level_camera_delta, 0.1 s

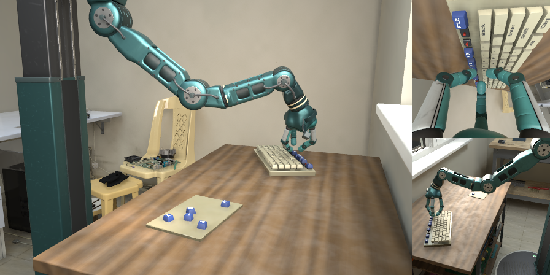R 291 245 1129, 3 87 49, -86 -23 45, 21, tips 0 -19 152, 17 10 152, -16 9 153. Base. Camera 319, 0 19 98, 100 0 0

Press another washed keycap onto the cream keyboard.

R468493451501519503501t500500500i501500500m500500500 B500500500
